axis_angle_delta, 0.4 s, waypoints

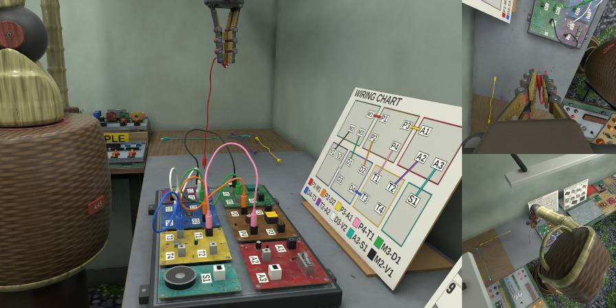R 432 259 1151, 2 -1 -100, -73 -69 -1, 10. Base. Camera 711 -701 1160, -25 93 -26, 96 26 1

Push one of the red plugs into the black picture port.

position: 0.0 0.0 0.0; rotation: 0.94 0.34 -0.06 0.1; gripper: 0.7
base: 0.0 0.0 0.0
